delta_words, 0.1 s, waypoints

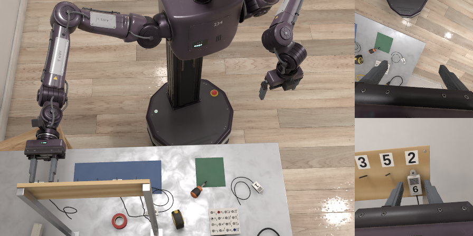R -394 1157 381, 3 -5 -100, -100 0 -3, 45. L 350 1240 730, 0 100 0, 94 0 34, 110. Base. Camera 1713, 0 89 45, 100 0 0

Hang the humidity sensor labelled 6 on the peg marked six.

R right 0 L right 0 tipaway 0 B500500500
